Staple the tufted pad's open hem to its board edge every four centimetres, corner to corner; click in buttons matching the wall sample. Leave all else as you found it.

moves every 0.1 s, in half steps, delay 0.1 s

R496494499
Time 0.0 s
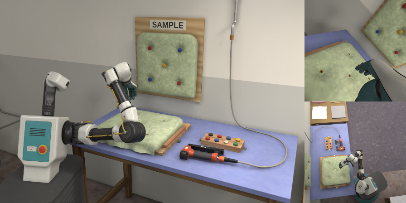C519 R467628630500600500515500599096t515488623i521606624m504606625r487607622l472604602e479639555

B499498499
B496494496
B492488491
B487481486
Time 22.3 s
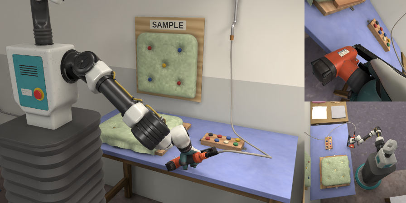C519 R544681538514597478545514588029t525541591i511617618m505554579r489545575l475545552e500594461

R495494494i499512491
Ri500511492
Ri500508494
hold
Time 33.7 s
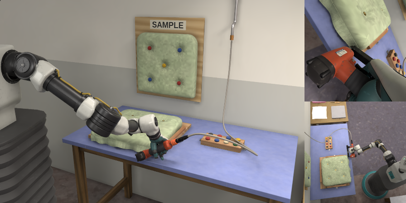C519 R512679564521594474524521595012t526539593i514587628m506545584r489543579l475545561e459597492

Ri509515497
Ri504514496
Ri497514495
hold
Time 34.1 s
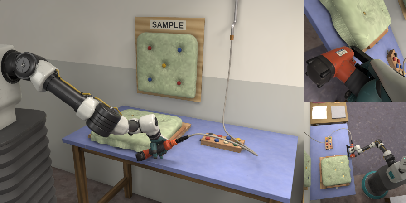C519 R512680564521594473524521595020t526539593i522603625m506545584r489543579l475545561e459597492

Ri489513493
Ri491513492
R502488517i494513492
R497490510i497513492
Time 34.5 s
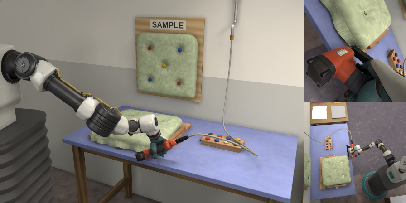C519 R512680564521594473523522595024t527539592i512611621m506545584r489543578l475545561e459597491

R490494497i501513493
R476500475i504513493
R470504460
R472504457501506498500
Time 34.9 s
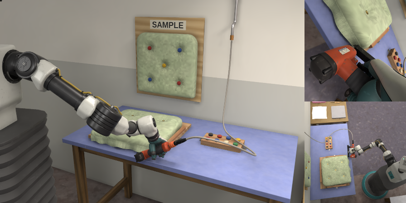C519 R509681561521594472527522594026t527541591i513619617m506544584r489542578l474542561e460592487

R481500466500500500500i501504498
hold
R495492496i500504497
hold
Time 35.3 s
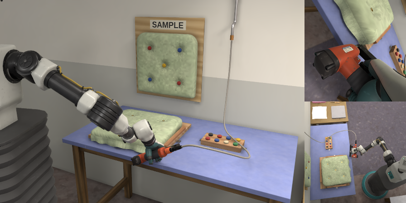C519 R507683555522594472527522594026t526541590i515621616m506543584r489542578l474542561e461588484

Ri499502499
Rt493506490i499497502
hold
Ri500501499
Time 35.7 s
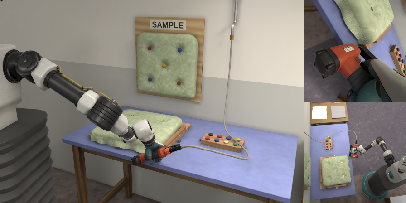C519 R507683555521594472527522594025t525541590i514620617m506543583r489542578l474542561e461588484

Ri500502499
R495490504501498498500i501504498
R489490512502494497500i501505497
R479488524502490494500i501505497
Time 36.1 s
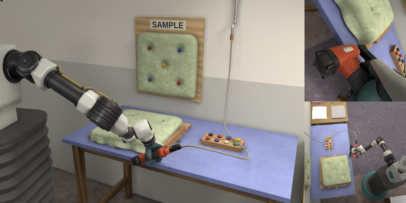C519 R506683555522593472527522594026t525541590i515622616m506543584r489542578l474542561e460589484

R469486542504484488500i501503498
R466484555504480485500
R485484556i499499500
R507484550501496496500i498497502
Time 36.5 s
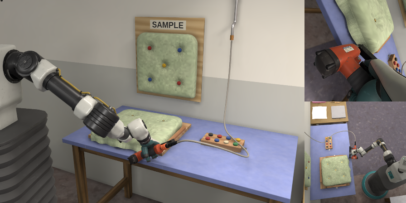C519 R502681563533591476518519597026t525541590i516621616m506543583r489542578l474542561e455598485

R518484539i497493504
R515482534i497492504
R512484531500504500500
Ri500499500
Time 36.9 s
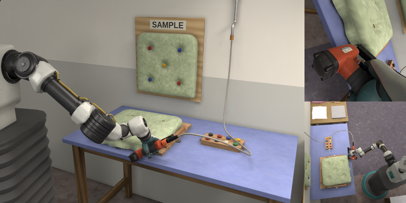C519 R505680567534591478514518597022t525541591i513613620m506543584r489543578l475543561e455601488

hold
R503488522
hold
hold
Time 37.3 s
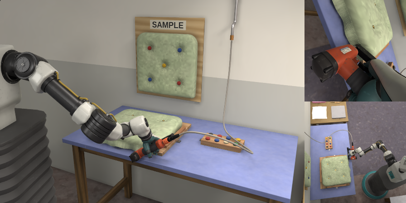C519 R505680568534592479512518598022t526540591i513612621m506542584r489543578l475543561e455601489

hold
hold
hold
hold
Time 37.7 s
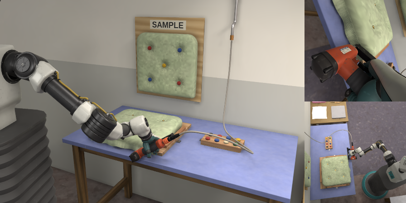C519 R505680568534592479512518598022t526540591i513612621m506542584r489543578l475543561e455601489

hold
R508484523t494506489i501473508m500500493r501497488l503496500
R512480527t495505490i506425499m500501492r501498487
R510480527t495505487i508422493m500501491r501498486
R506484525t495505486i508444487m500500490r501497484l503494499
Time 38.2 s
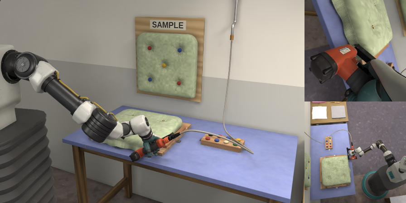C519 R506679569534592479512518598001t526540591i514568628m506543584r489544578l476545561e456600490

Rt495505484i506466487m500500489r501497483l503493498
Rt496505483i506471488m500500488r501497482l503492498
Rt496505482i505474489m500500487r501497481l503491498
Rt496505481i505473489m501500486r501497480l503490498
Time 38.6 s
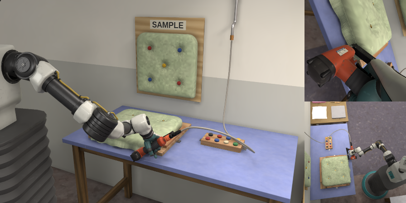C519 R506679570534592479513518598000t525540590i516557627m506544583r489544577l476546560e456600490

Rt496505480i505471489m501501485r501498479
Rt493508488i502489497l503489498
Ri498511501
Ri498516501
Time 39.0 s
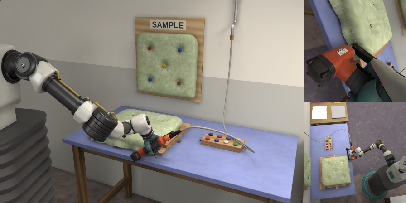C519 R506679569534592478512518598000t524540590i515562628m506544583r489544577l476546560e456601490

Ri498519501
Ri500519499
Ri506519498
Ri508516498
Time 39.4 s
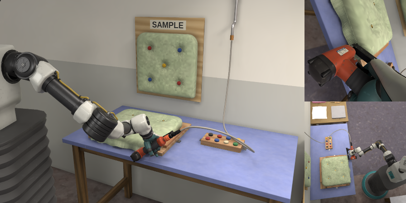C519 R506679569534592478512519597011t524540590i514588628m506545583r489544577l476546560e456601490

Ri509515497
Ri507514496
Ri501515494
hold
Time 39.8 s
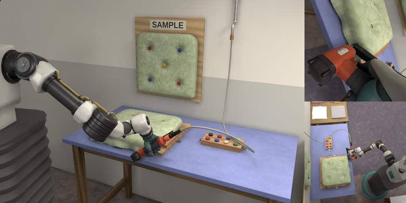C519 R506679569534592478512519597021t525540590i522607624m506545583r489544577l476546560e456601490

hold
hold
R500488520
R494492511
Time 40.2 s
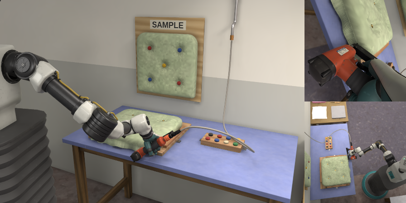C519 R506679569534591478512519597023t524540590i520612622m506545583r489544577l476546560e456601490

R487496498
R474502478
R464508458
R462508454
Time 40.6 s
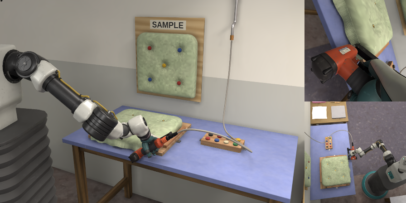C519 R502681565534591477516518597023t524541590i520612621m506545583r489544577l475544559e456597485

R470504463
R483498482
hold
hold
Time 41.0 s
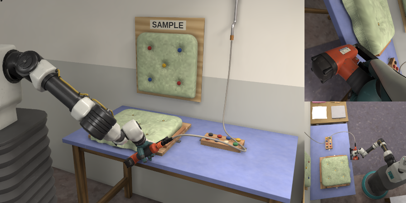C519 R498682560534591477517518597023t524541590i520612621m506545583r489544577l475544559e456595481

hold
R495492504
R486492509502504501500
R473492520502506504500
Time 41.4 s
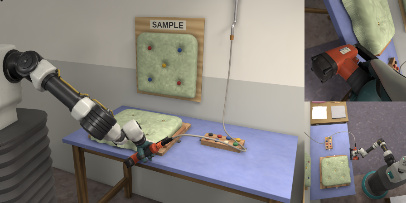C519 R498683560533591476519519597023t524541590i520612621m506545583r489544577l475544559e455596481

R457492538504512505500
R449490554505516506500
R470488560504512505500
R501486556502506504500
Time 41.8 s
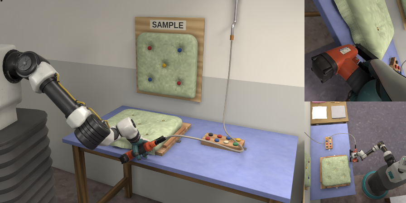C519 R490682569528593475526517595023t524541590i520612621m506545583r489544577l475544559e448608485

R519484542
R519482532502504501500
R516480529
hold
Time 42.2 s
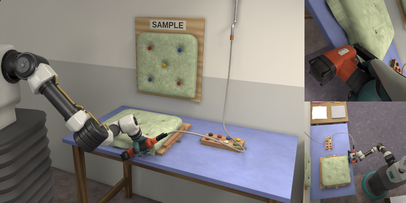C519 R492682572527593475524518595023t523541590i521612621m506545583r489545577l475546558e447611490

hold
hold
R505486524
hold
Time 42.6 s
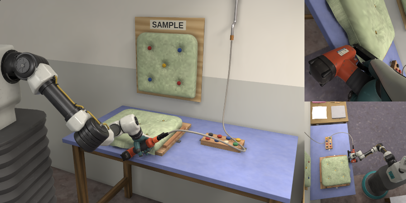C519 R493682572527593476523518596023t523541590i521612621m506545583r489545577l475546558e448610490

R506484525t498504492i493463507m501498490r501493490l503493503
R511478528t498504491i500418495m501498489r501495487l503492503
R513476530t497504489i503422491m501499488r502493488l503492503
Rt497505488i506452487m501499487r501496484l504490501
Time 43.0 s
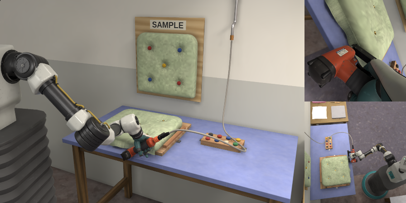C519 R494680573527593476522518596000t524539591i515558627m506544584r489544578l475547560e449609491

Rt497506486i506471489m500501488r501496483l503489501
Rt496506485i506474489m500500485r501496481l504488501
Rt496506484i505474489m500502486r501497480l504487501
Rt496506482i505473490m500502485r501497479l504486501
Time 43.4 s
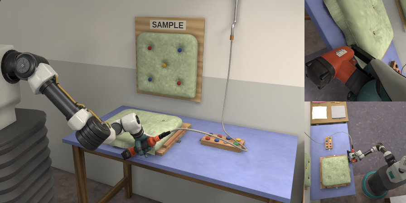C519 R494680573527593476522518596000t524539591i516555626m506544583r490544578l476547560e449609491

Rt496506481i505475490m500502484r501497478l504485501
Rt495508485i504480493r501497477
Rt495508488i499507501m501501484
Ri496517501
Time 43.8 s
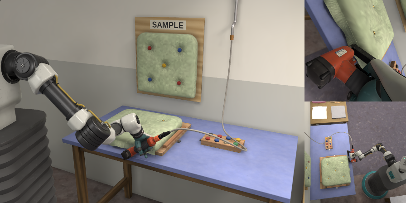C519 R494680574527593476522518596000t524540591i521561628m506546583r490544578l475546560e449609491

Ri495519501
Ri496516499
Ri500515499l504486501
Ri501516498
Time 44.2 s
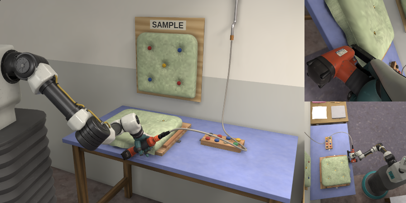C519 R494680573527593476522519596010t524540591i513583628m506547583r490544578l475546560e449609491

Ri503515498
Ri504516496
R505486524504516498500i503515495
Ri500515494
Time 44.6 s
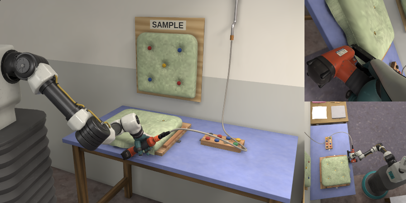C519 R494681573528593476521518596020t525540591i517603625m506547583r490544578l475546560e449609491

hold
R508484523
Ri496513493
R506484522i494512492
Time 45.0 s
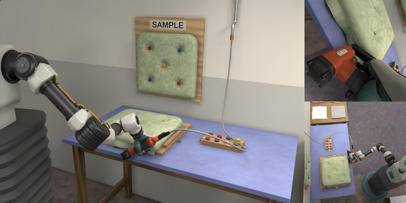C519 R494681573528593476521518596025t525540591i515613620m506547583r490544578l475546560e449609491

R498486513i494512492
R489490502i496512491
R477498480i499512491
R468502463i504513491
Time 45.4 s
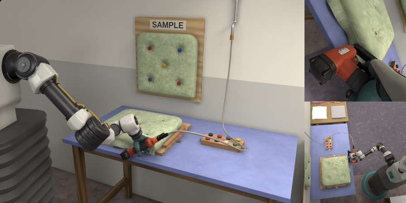C519 R492682571528593476524518596029t525541590i509622615m506548582r489543577l474544559e448608487

R471500458502508501500
R480496463i505495504
R493494480i505489508
Ri504489507
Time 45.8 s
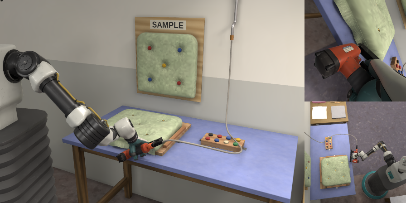C519 R488683564527593475526517595029t525541589i515622616m506548582r489543577l473542559e450603481

Ri502489506
Ri500492504
Ri497492503
R496492502
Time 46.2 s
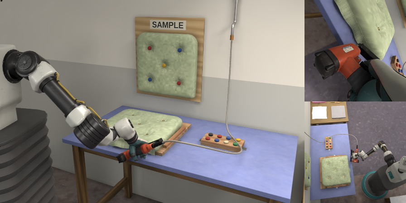C519 R488683564527593475527518595025t525541589i515613620m506548582r489543577l473542559e450603481

hold
hold
hold
hold
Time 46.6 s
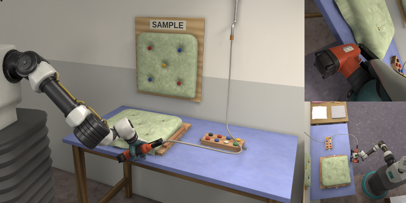C519 R488683564527593475527518595023t525541589i513611621m506548582r489543577l473541559e449603481

hold
hold
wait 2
R487490510500496497500
R478490523496494495500
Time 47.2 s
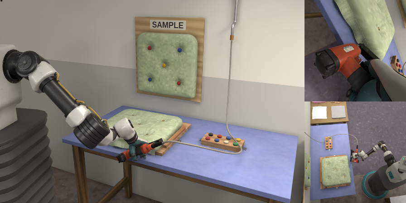C519 R488683564527593475526518595024t526541589i513611621m506548582r489543577l473541559e449604481

R463488542490492493500
R461484556489490492500
R477482560492492494500
R503484552
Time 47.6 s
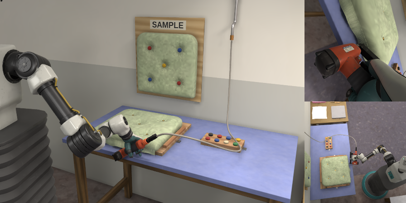C519 R482681574534589471521523595024t526541589i513611621m506548582r489543577l473541559e439618490

R518484539500502500500
R520482530
R517482528503506500500
Ri501508497
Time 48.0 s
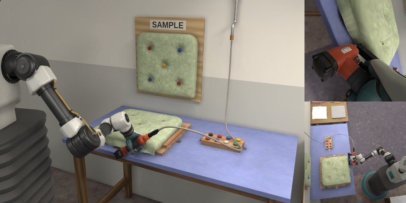C519 R485681577534589470518525595024t526540590i513610621m506548582r490543577l474543559e439619495

R506486522i501510496
Ri502512494
Ri501511493
Ri500508495
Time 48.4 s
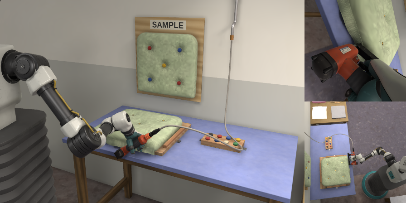C519 R485681577535589471517525595030t526540590i515623615m506548582r490544577l474543559e440619495

Ri498503498
Ri498497502
Ri497494503
Ri496490505
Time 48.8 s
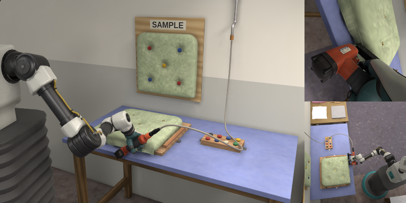C519 R485680578535589471516525596029t525541590i513621616m506548582r489544577l474544559e440619495

Ri497492504
R506486519t497504493i501458511m500495493r500497492l504495501
R510482523t497504492i510412496r500497491
R515480524t496504491m501494492r500497489l505494502
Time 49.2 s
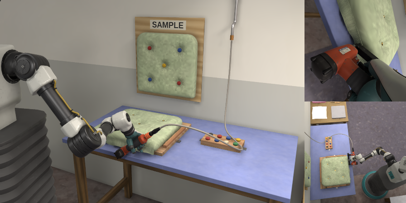C519 R485680578535589471517524596009t525540591i513581629m506548582r489544577l474545559e440619495

R512482521t496505488i508446486m501494490r501497488l506492501
Rt495506487i505470488r501497486
Rt494506486i505472489m500495489r501497485l505490500
R504490515t495506485m500495488r501497484l506489500
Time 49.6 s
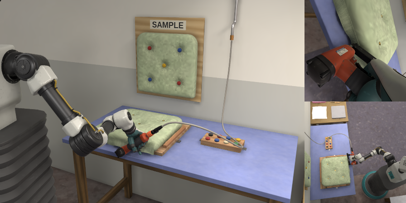C519 R486679579534590471517524596000t525539591i515559627m506546583r489544578l475546560e441619496

Rt494507483m500495487r501497483l506488500
Rt495507482i506469488m500495486r500497482l507488500
Rt494507481m501495485r500497481l507487500
Rt493508488i501495499r500497480
Ri497519502
Rt494508488i497519502
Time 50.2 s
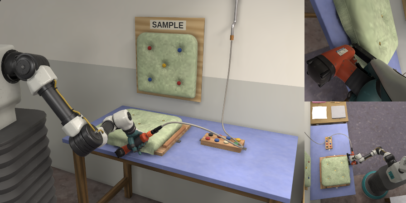C519 R486679579534589471517524596000t524540590i515561628m506546583r489544577l475546560e441619496

Ri498517500
Ri503517499
Ri507519498
Ri508519497
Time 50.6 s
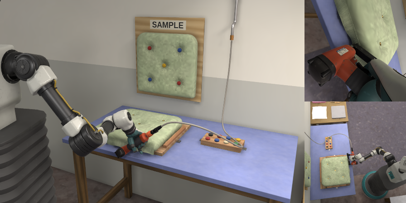C519 R486679579534589471516524596012t524540590i514587628m506546583r489544577l475546560e441619496

Ri510518495
Ri507518494
Ri501518492
Ri489513493
